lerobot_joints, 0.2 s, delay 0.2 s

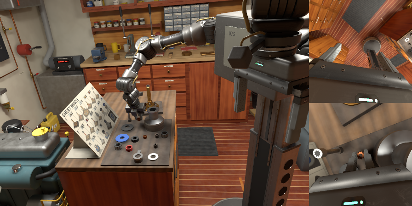R joints 75 47 -119 77 -69 -10 70, 429 -523 53, -22 -31 -93, -81 59 0, 22. L joints -23 143 28 100 -73 45 131, 467 428 543, 0 0 -100, 0 -100 0, 110. Torso joints 935. Base. Camera 772 694 771, -31 -84 -44, -92 39 -9
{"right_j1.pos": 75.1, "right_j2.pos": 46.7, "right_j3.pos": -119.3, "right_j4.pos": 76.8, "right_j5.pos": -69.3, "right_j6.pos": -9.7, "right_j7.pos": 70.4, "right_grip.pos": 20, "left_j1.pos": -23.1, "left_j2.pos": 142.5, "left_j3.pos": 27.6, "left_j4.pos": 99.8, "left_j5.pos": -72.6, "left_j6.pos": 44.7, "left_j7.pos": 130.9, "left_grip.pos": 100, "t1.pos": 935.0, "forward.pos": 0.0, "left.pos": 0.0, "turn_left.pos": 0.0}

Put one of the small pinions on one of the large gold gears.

{"right_j1.pos": 84.5, "right_j2.pos": 59.1, "right_j3.pos": -118.8, "right_j4.pos": 93.7, "right_j5.pos": -76.9, "right_j6.pos": -14.4, "right_j7.pos": 66.6, "right_grip.pos": 12, "left_j1.pos": -23.1, "left_j2.pos": 142.6, "left_j3.pos": 27.7, "left_j4.pos": 99.8, "left_j5.pos": -72.7, "left_j6.pos": 44.8, "left_j7.pos": 131.0, "left_grip.pos": 100, "t1.pos": 934.7, "forward.pos": 0.0, "left.pos": 0.0, "turn_left.pos": 0.0}
